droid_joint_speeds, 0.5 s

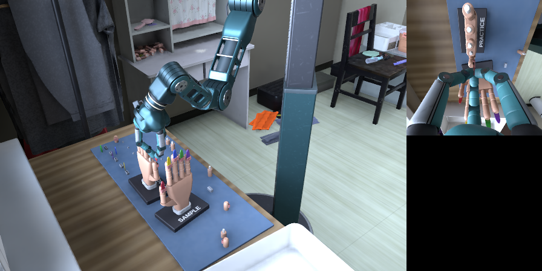R joints -72 38 94 -33 -103 -140, 290 454 185, 0 0 -100, -96 -28 0, 0, tips 0 -9 152, 7 4 152, -5 3 151. Torso joints 683. Base. Camera -41 1267 783, 19 -82 -53, -98 -20 -4

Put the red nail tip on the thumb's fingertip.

[0.01, -0.02, -0.03, 0.02, 0.05, 0.00, 1.00, 0.000, 0.000, 0.000, -0.002, -0.002, 0.000, 0.000, 0.000, 0.000, 0.000, 0.000, 0.000, 0.000]
